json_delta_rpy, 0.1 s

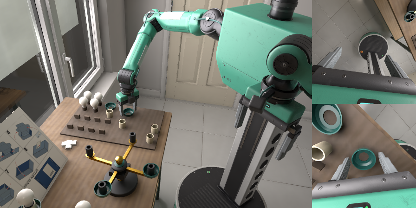R 402 -453 33, 0 0 -100, -100 -9 0, 72. L 411 252 443, 0 0 -100, 0 -100 0, 110. Base. Camera 850 454 840, -45 -66 -60, -84 54 4

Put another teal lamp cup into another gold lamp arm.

{"right": {"position": {"x": 0.2, "y": 0.3, "z": -1.0}}}
